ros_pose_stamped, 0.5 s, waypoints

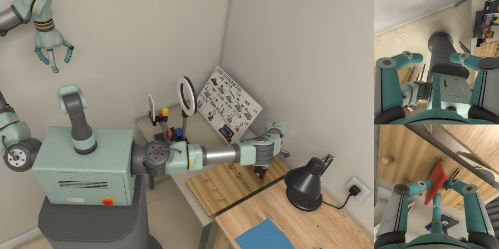R 313 -715 154, 0 0 -100, -52 86 0, 29, tips 0 -22 147, 19 11 146, -19 11 146. L 363 170 650, -1 0 -100, 69 -72 -1, 59, tips 0 38 139, 32 -19 139, -32 -19 139. Base. Camera -556 -273 1340, 68 -4 -73, 0 -100 6
right_pose: {position: {x: 0.3129, y: -0.7146, z: 0.1543}, orientation: {x: 0.269, y: -0.963, z: -0.002, w: 0.002}}
right_gripper: {position: 0.0287}
right_thumb: {thumb_x: 0.0000, thumb_y: -0.0223, thumb_z: 0.1468}
right_index: {index_x: 0.0191, index_y: 0.0115, index_z: 0.1465}
right_middle: {middle_x: -0.0194, middle_y: 0.0114, middle_z: 0.1465}
left_pose: {position: {x: 0.3631, y: 0.1700, z: 0.6504}, orientation: {x: -0.928, y: -0.372, z: 0.005, w: 0.002}}
left_gripper: {position: 0.0590}
left_thumb: {thumb_x: 0.0000, thumb_y: 0.0376, thumb_z: 0.1394}
left_index: {index_x: 0.0322, index_y: -0.0193, index_z: 0.1386}
left_middle: {middle_x: -0.0322, middle_y: -0.0189, middle_z: 0.1394}
base: {forward: 0.0000, left: 0.0000, turn_left: 0.000}

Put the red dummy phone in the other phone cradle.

right_pose: {position: {x: 0.3133, y: -0.7147, z: 0.1545}, orientation: {x: 0.269, y: -0.963, z: -0.001, w: 0.001}}
right_gripper: {position: 0.0165}
right_thumb: {thumb_x: 0.0000, thumb_y: -0.0140, thumb_z: 0.1469}
right_index: {index_x: 0.0141, index_y: 0.0078, index_z: 0.1465}
right_middle: {middle_x: -0.0142, middle_y: 0.0082, middle_z: 0.1465}
left_pose: {position: {x: 0.3630, y: 0.1701, z: 0.6506}, orientation: {x: -0.928, y: -0.372, z: 0.006, w: 0.001}}
left_gripper: {position: 0.0593}
left_thumb: {thumb_x: 0.0000, thumb_y: 0.0377, thumb_z: 0.1396}
left_index: {index_x: 0.0325, index_y: -0.0194, index_z: 0.1387}
left_middle: {middle_x: -0.0320, middle_y: -0.0192, middle_z: 0.1395}
